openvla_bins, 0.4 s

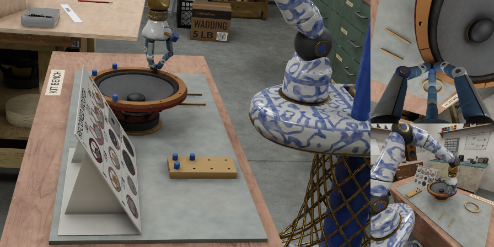R -95 -185 1846, -7 90 42, -98 0 -17, 8, tips 0 -12 146, 10 6 146, -11 6 146. Base. Camera 796, 7 -90 -43

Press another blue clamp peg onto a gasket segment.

128 131 129 128 128 128 20 128 128 128 128 128 128 128 128 128 128 128 128
